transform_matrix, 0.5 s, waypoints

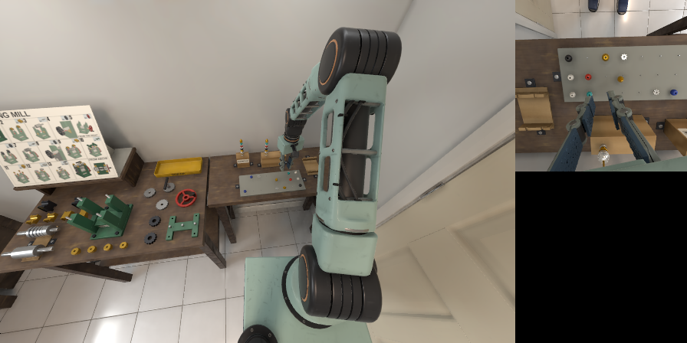R 539 -14 84, 1 0 -100, -34 94 0, 26. Base. Camera -5 134 734, 62 -1 -79, -2 -100 0
matrix: -0.939 -0.342 0.012 0.539 -0.342 0.940 0.000 -0.014 -0.011 -0.004 -1.000 0.084; gripper: 0.026
base: 0.000 0.000 0.000

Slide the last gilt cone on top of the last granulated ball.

matrix: -0.940 -0.342 0.005 0.467 -0.342 0.940 0.000 -0.011 -0.004 -0.002 -1.000 0.052
